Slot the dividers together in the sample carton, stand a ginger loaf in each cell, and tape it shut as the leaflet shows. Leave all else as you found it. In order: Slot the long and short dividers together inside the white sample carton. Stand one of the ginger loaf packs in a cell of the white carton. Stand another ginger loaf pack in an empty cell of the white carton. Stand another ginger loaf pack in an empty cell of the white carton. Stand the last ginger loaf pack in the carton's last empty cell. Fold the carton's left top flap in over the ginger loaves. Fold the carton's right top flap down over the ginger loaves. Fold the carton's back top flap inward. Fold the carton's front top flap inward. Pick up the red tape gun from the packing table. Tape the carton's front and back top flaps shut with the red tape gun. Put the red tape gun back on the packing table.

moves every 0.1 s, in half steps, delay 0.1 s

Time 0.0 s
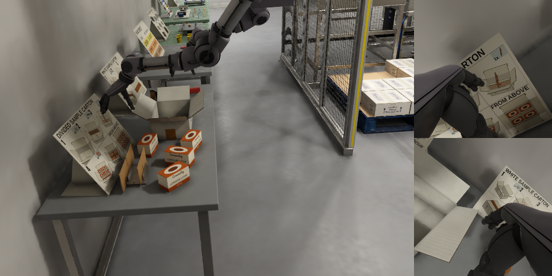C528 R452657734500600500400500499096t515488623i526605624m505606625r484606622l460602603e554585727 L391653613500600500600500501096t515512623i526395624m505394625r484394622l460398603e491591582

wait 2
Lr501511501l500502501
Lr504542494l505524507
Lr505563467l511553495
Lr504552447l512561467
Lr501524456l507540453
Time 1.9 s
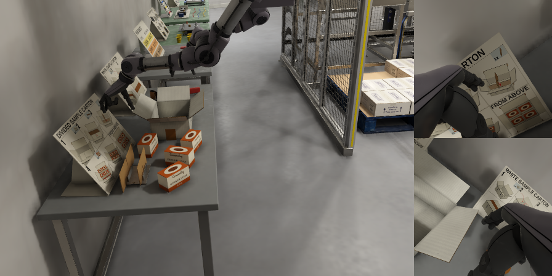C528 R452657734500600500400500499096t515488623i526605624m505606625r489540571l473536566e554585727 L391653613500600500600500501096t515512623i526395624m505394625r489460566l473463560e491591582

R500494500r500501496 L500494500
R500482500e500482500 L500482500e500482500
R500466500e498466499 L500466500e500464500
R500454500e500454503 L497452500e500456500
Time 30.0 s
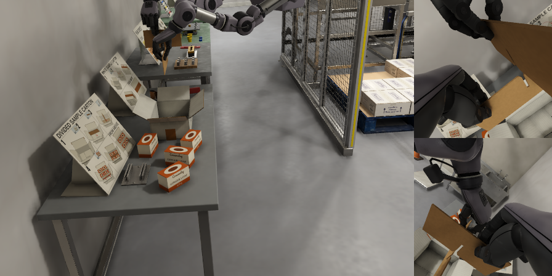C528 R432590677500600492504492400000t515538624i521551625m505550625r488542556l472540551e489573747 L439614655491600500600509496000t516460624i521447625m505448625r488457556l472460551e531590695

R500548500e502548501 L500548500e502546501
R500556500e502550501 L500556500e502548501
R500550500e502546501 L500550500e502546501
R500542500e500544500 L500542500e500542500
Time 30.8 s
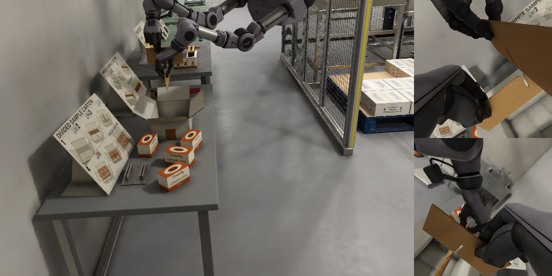C528 R432610677500600492504492400000t515538624i521551625m505550625r488542556l472540551e489593748 L439634656491600500600509496000t516460624i521447625m505448625r488457556l472460551e532609695

R500540500e500540500 L500538500e500540500
R500538500e500540500 L500540500e500540500
R500538500e500540500 L500540500e500540500
R500540500e500540500 L500540500e500540500
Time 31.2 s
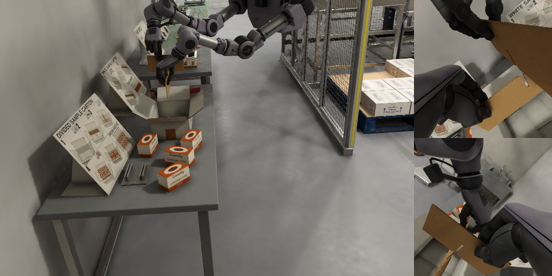C528 R432619677500600492504492400000t515538624i521551625m505550625r488542556l472540551e489601748 L439643655491600500600509496000t516460624i521447625m505448625r488457556l472460551e532617695

R500540500e500540500 L500538500e500540500
R500542500e500542500 L500540500e500542500
R500540500e500542500 L500540500t502479491m500508496e500542500
R500542500e500542500 L500544500e500542500
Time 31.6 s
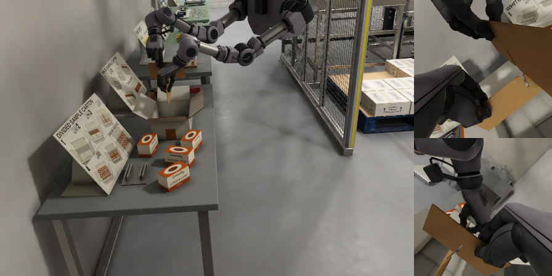C528 R432628677500600492504492400000t515538624i521551625m505550625r488542556l472540551e489610748 L439652655491600500600509496000t515460624i521447625m505448625r488457556l472460551e532626695

R500538500e500540500 L500540500e500540500
R500528500e498534499 L500528500e498536499
R500518500e498524499 L500518500e498526499
hold
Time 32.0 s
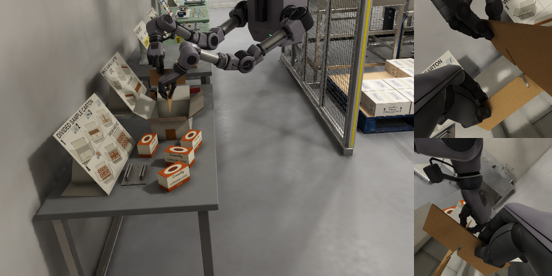C528 R432635677500600492504492400000t515538624i521551625m505550625r488542556l472540551e489619748 L439659656491600500600509496000t515460624i521447625m505448625r488457556l472460551e531635695

hold
hold
L500502500
R500502500
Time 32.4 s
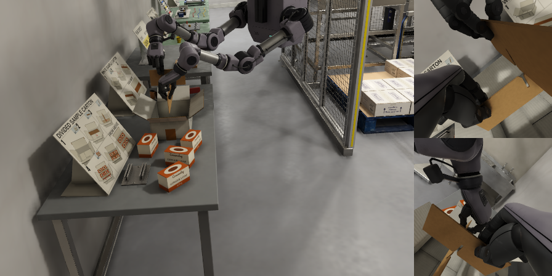C528 R432635677500600492504492400000t515538624i521551625m505550625r488542556l472540551e489620747 L439659656491600500600509496000t515460624i521447625m505448625r488457556l472460551e531636695

R498506499 L498506499
R496526495497494498500 L496528495502502501500
R498548493495490496500 L496548492
R499554494 L499554494
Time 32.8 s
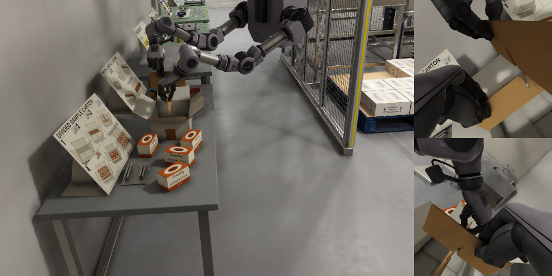C528 R432639676502600490506490401000t515538624i521551625m505550625r488542556l472540551e488620748 L439663655491600501599509495000t515460624i521447625m505448625r488457556l472460551e532636694

R500554497 L500552500
R500564500 L500558500499500502500
R500570500 L500566500
R502574501 L500574500
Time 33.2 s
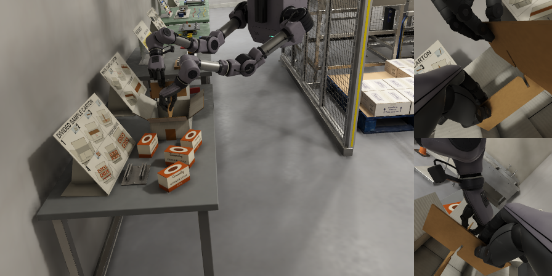C528 R432652676503599490508489401000t515538624i521551625m505550625r488542556l472540551e489625749 L438676654491600500599509495000t515460624i521447625m505448625r488457556l472460551e533639694

R500568500 L500572500
R500558500 L500560500
R500540500 L500540500
R499520502 L500518500
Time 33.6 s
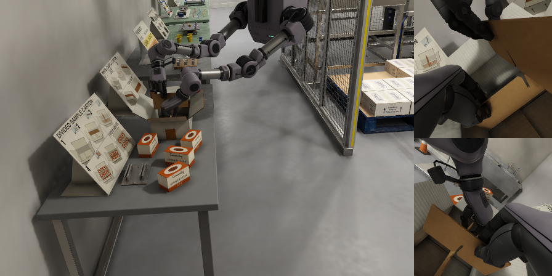C528 R432666676503599490508489401000t515538624i521551625m505550625r488542556l472540551e490630751 L439690654491600500599509495000t515460624i521447625m505448625r488457556l472460551e535641694

L500506500
hold
hold
R501500498
hold
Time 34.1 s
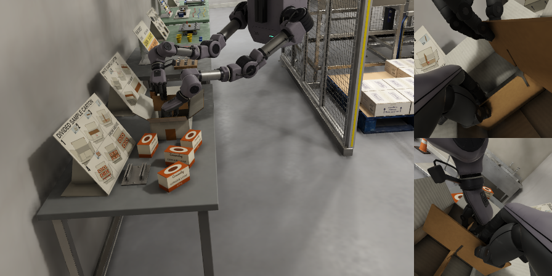C528 R432667676502599490508489401000t515538624i521551625m505550625r488542556l472540551e491630751 L439691654490600500599510495000t515460624i521447625m505448625r488457556l472460551e535642694

R500506500
R500518500497500500500
R501530498
R501534498
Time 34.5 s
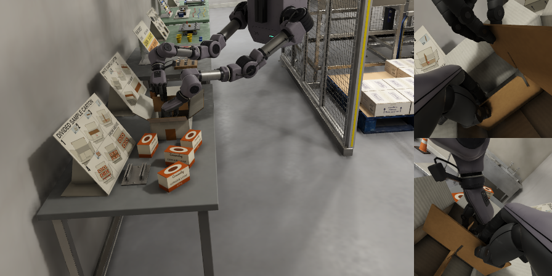C528 R432669675502599489508489401000t515538624i521551625m505550625r488542556l472540551e491631751 L438691654490600500599510495000t515460624i521447625m505448625r488457556l472460551e535642694

R500538500
R500540500
R500540500
R500534500
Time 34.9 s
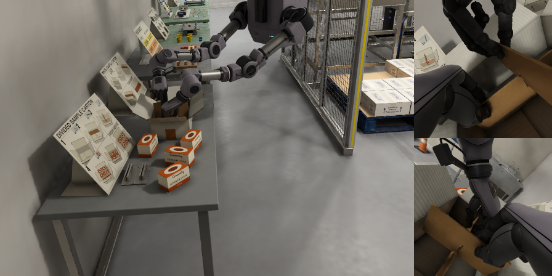C528 R432677675502599488508488401000t515538624i521551625m505550625r488542556l472540551e491632752 L439691654490600500599510495000t515460624i521447625m505448625r488457556l472460551e535642694

R500532500
R500532500
R500536500
R500538500
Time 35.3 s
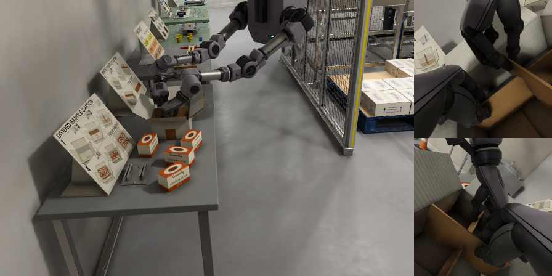C528 R432685675502599488508488401000t515538624i521551625m505550625r488542556l472540551e490631752 L439691654490600500599510495000t515460624i521447625m505448625r488457556l472460551e535642694

R500528500
R500512500
hold
hold
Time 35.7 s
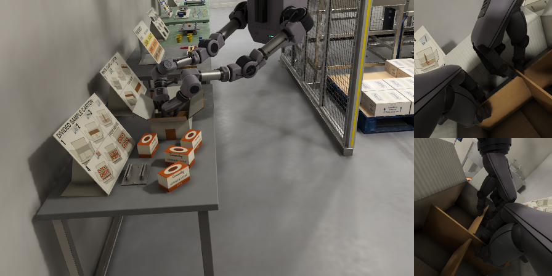C528 R432691675502599488508488401000t515538624i521551625m505551625r488542556l472540551e489629752 L439691654490600500599510495000t515460624i521447625m505448625r488457556l472460551e535642694

hold
hold
R501500498
R502500497
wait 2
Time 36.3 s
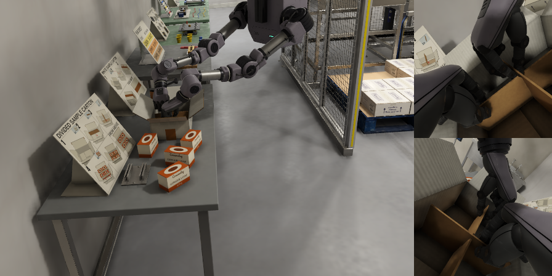C528 R432691675502599488508488401000t515538624i521551625m505551625r488542556l472540551e489629752 L439691654490600500599510495000t515460624i521447625m505448625r488457556l472460551e535642694

Rt503520492m500493496 Lt504480492
Rt502510497i500494498m500496498 Lt502490497i500506498m500504498
Rt500499500i500501500m500499500 Lt499500500i500499500m500500501
Rm500501500 Lt500501500m500499500
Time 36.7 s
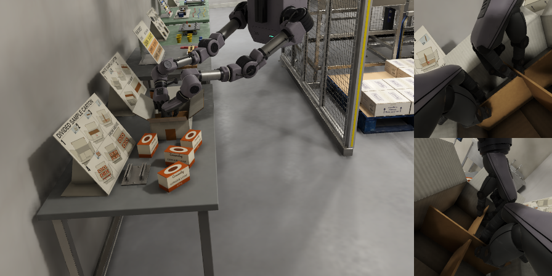C528 R432691675502599488508488401000t515538624i521551625m505551625r488542556l472540551e489629752 L439691654490600500599510495000t515460624i521447625m505448625r488457556l472460551e535642694

Ri500501500 Li500499500
Rt500500499i500501500m500501500 Lt500500499m500499499
Rt500499500i500502500m500502500 Lt500501500i500499500m500498500
Rt500495500i501506500m500506500r500500501l500500501 Lt500505500i501494500m500493500r500501501l500500501
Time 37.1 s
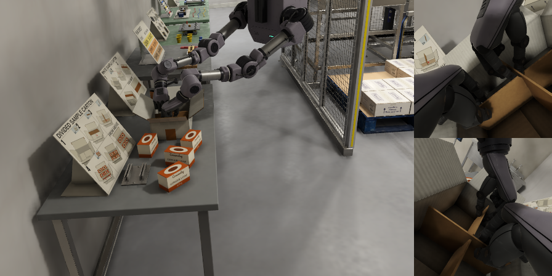C528 R432690675502599488508488401002t515536624i521553626m505552626r488542556l472540551e489629752 L439691654490600500599510495001t515462624i521445625m505446625r488457556l472460551e535642694

Rt500492500i501510500m500511499r500499505l500499504 Lt500509500i501491500m500492500r500502505l500501504
Rt500494500m500509500 Lt500507500i501493500r500501505
Rt500498500m500505500r500499505l500499505 Lt500503500r500501505l500501505
Rt500501500r500499505l500499504 Lr500501505l500501504
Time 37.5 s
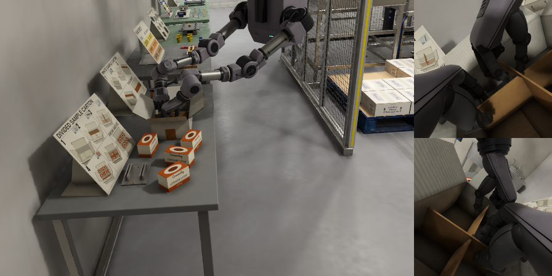C528 R432690675502599488508488401017t515529624i522561625m505562625r488542560l473539554e489629752 L439691654490600500599510495016t515469624i522438625m505438625r488459560l473461554e535642694

Rr500499505l500499504 Lr500501504l500501504
Lr500501503
hold
Lr500500501
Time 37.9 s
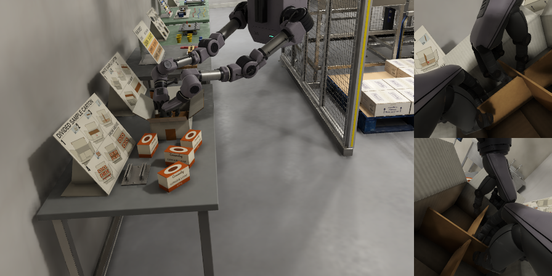C528 R432690675502599488508488401018t515530624i522563626m505563625r489540566l473538559e489629752 L439691654490600500599510495017t515469624i522437625m505437625r489460566l473462559e535642694

Lr500500501
Lm500499500
R500480500 L500478500t500504500i500496500m500496500
R500448500 L500444500t500507500i501493500m500492500
R500418500 L501416498t500510500i501490500m500490500
R498400503 L505402494500496500500t500511500i501489500m500489500
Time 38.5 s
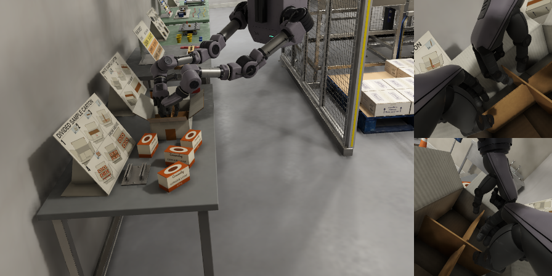C528 R432683675502599488508488401018t515530624i522563626m505563625r489540566l473538559e490631752 L439683655490600500599510495027t515474624i522432625m505432625r489460566l473462559e535642694

R491396516 L519406482501486498500t500512500i501489500m500489500
R480402530 L542428464501472498500t500512500i501489500m500489500
R469410547 L566454447504458498500t500512500i501489500m500489500
R461416561 L581472433504448498500t500512500i501489500m500489500
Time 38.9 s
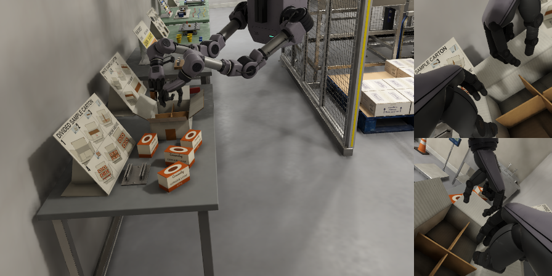C528 R429661679502599488508488401018t515530624i522563626m505563625r489540566l473538559e490631752 L445665649490600499599510510054t515488624i524418625m505418625r489460566l473462559e535642695

R467438550 L587480426502442497500t500509500i501491500m500491500
R485474523 L588480424502440497500
L592480422502438497500i500498500
L593482420502438497500
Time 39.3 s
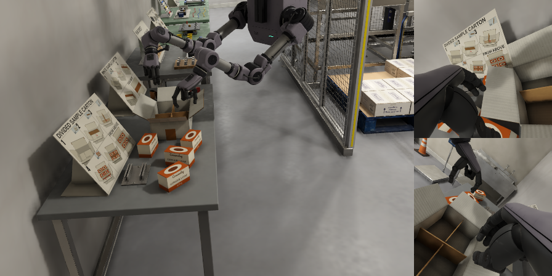C528 R424651688502599488508488401018t515530624i522563626m505563625r489540566l473538559e484628756 L464660633492600498585508552075t515498625i525408625m505408625r489460566l473462559e542650693

L587486426502442497500
L587492426504442495500
L589502422502440497500
L588512424502440497500
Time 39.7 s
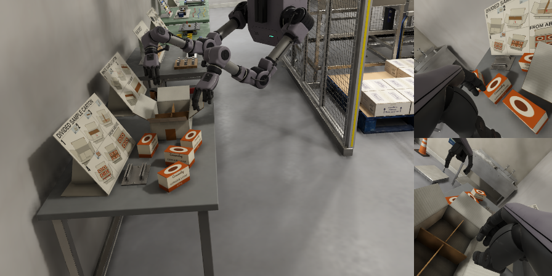C528 R424651688502599488508488401018t515530624i522563626m505563625r489540566l473538559e484628756 L483657617494600498555505584076t515499624i525408625m505408625r489460566l473462559e548654686

L587524426502442497500
L588532424502442497500
L587538426502442497500
L586538427502442497500
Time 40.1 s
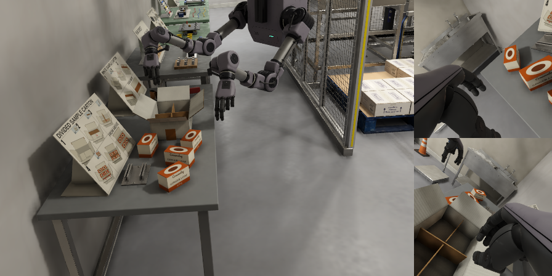C528 R424651688502599488508488401018t515530624i522563626m505563625r489540566l473538559e484628756 L503662600496600498513503599076t515499624i525408625m505408625r489460566l473462559e556656677

L585538429502444497500
L587538426502442497500
L587538426502442497500
L584536426501442498500
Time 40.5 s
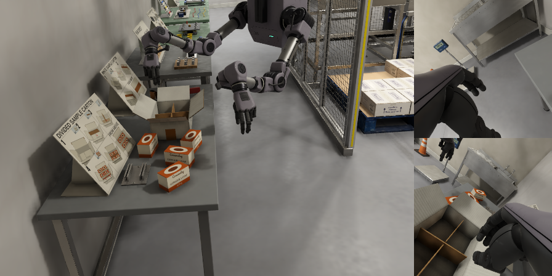C528 R424651688502599488508488401018t515530624i522563626m505563625r489540566l473538559e484628756 L522671585499600500470500595076t515499624i525408625m505408625r489460566l473462559e564654667

L562526449500458497500
L527510478500482497500
hold
L499502502
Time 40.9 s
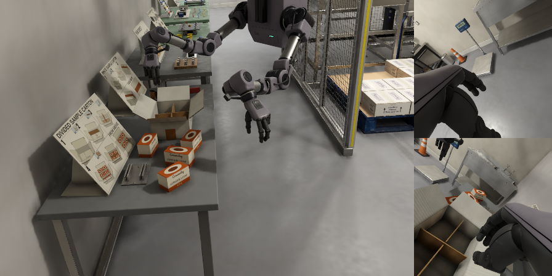C528 R424651687502599488508488401018t515530624i522563626m505563625r489540566l473538559e484628756 L532675576500600500448500585076t515499624i525408625m505408625r489460566l473462559e567649660

hold
L500500500 B499503497
B497509489
B494518479
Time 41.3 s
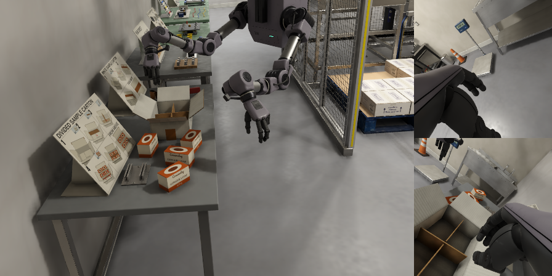C528 R424651688502599488507488401018t515530624i522563626m505563625r489540566l473538559e484628756 L532675576500600500448500586076t515499624i525408625m505408625r489460566l473462559e567650660

B492528468
B489536457
B487544448
B485551440
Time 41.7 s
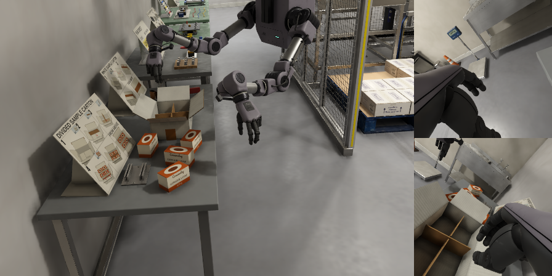C528 R427651697501599488496488401018t515530624i522563626m505563625r489540566l473538559e492628758 L521675573500600500458500591076t515499624i525408625m505408625r489460566l473462559e566650654

B484556435
B483561428
B482564424
B482565423
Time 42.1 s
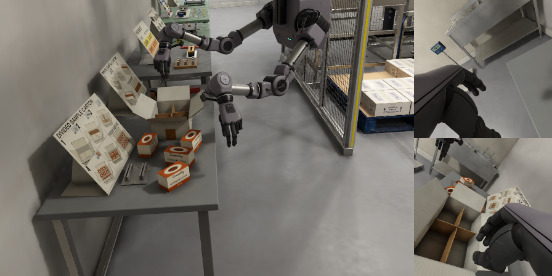C528 R434651712498599488476488404018t515530624i522563626m505563625r489540566l473538559e510628759 L502675572501600500477500597076t515499624i525408625m505408625r489460566l473462559e562649643

B482567421
B483565424
B483564424
B483560429
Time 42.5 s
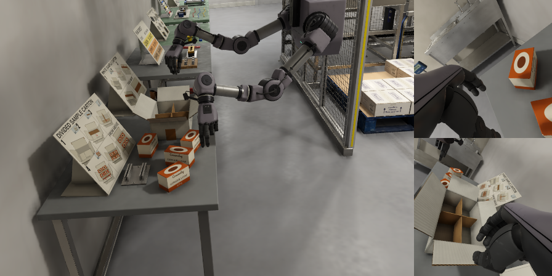C528 R447651728496599489454488412018t515530624i522563626m505563625r489540566l473538559e531628755 L479675576501600500501500600076t515499624i525408625m505408625r489460566l473462559e554649630

B484555435
B486550441
B488542449
B489535458
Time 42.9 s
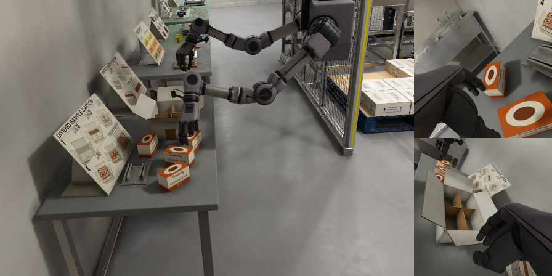C528 R459651738494599490438488422018t515530624i522563626m505563625r489540566l473538559e548628748 L462675582501600500520500598076t515499624i525408625m505408625r489460566l473462559e546649621

B492526469
B494517479
B497508490
hold
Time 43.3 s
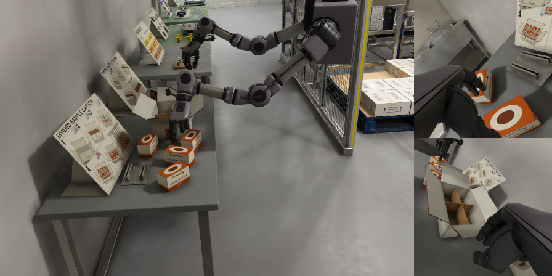C528 R465651741493599490432488428018t515530624i522563626m505563625r489540566l473538559e556628743 L455675586500600500528500596076t515499624i525408625m505408625r489460566l473462559e541649618

hold
hold
hold
hold
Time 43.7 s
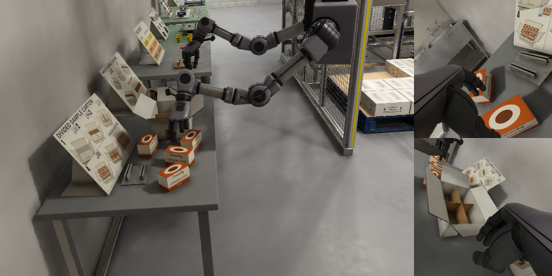C528 R465651742493599490432488428018t515530624i522563626m505563625r489540566l473538559e556628743 L455675587500600500528500596076t515499624i525408625m505408625r489460566l473462559e540650617

Lt500501500i500499500m500502500
Lt500504500i500495500m500518495
Lt500509500i501491500m500539479
Lt500511499i501490499m500542461
Lt501509498i501493499m500529460
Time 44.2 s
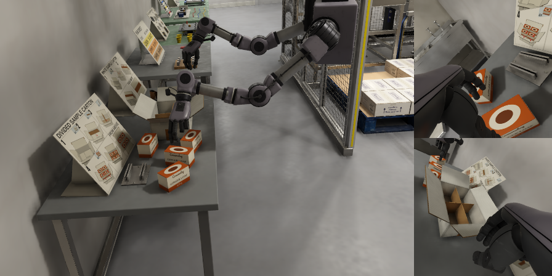C528 R465651742493599490432488428018t515530624i522563626m505563625r489540566l473538559e556628743 L455675586500600500529500596073t515503625i525403626m505427619r489460566l473462559e540650617

Lm500512474
Li500498500
Lm500501494
Lm500500495
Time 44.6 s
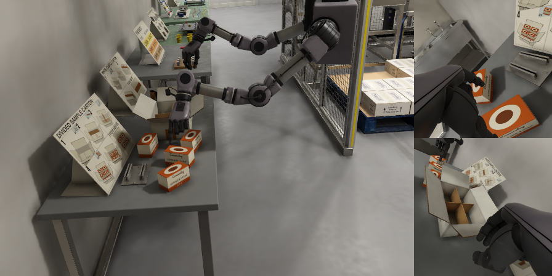C528 R465651742493599490432488428018t515530624i522563626m505563625r489540566l473538559e556628743 L455675586500600500529500596071t515511623i526395625m505457579r489460566l473462559e540650617

hold
hold
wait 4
Lt500491502i500503501
Lt499489502i499506501
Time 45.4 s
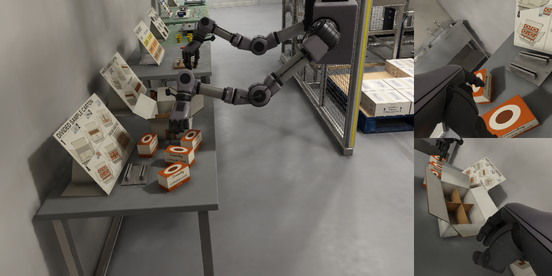C528 R465651742493599490432488428018t515530624i522563626m505563625r489540566l473538559e556628743 L455675586500600500529500596070t515512623i526396625m505457574r489460566l473462559e540650617

Li499509500
Lt500494500i499509500
Lt500496500i500503500
Lt500499500
Lt500494500i499507500m500500499r500500499
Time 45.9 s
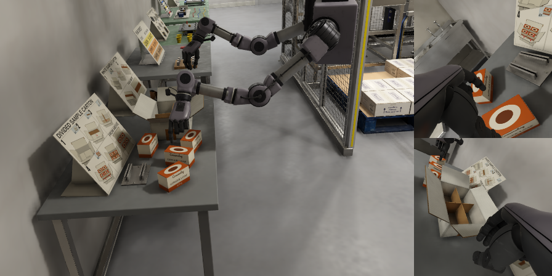C528 R465651742493599490432488428018t515530624i522563626m505563625r489540566l473538559e556628743 L455675586500600500529500596053t515499624i525406626m505457574r489460566l473462559e540650617

Lt500499500i500501500m500500499r500501500
Lt500498500m500499500r500501500
Lt500502500i500498500m500500501r500500501
Lt500502500r500499500
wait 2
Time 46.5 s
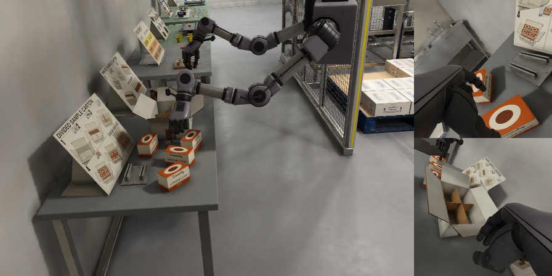C528 R465651742493599490432488428018t515530624i522563626m505563625r489540566l473538559e556628743 L455675586500600500529500596051t515498625i525409626m505456575r489460566l473462559e540650617

L499528502
L497556500500498500500
L499566502
L499558502500498500500
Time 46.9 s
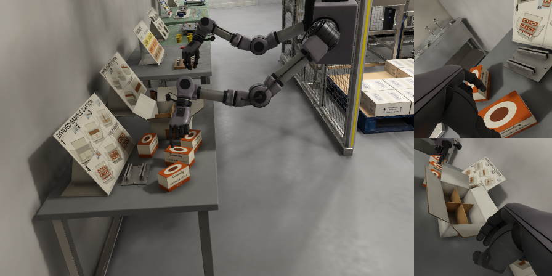C528 R465651742493599490432488428018t515530624i522563626m505563625r489540566l473538559e556628743 L454683587500600500528500596051t515499625i525409626m505456575r489460566l473462559e541651618

L497548500
L498536499
L500522500
hold
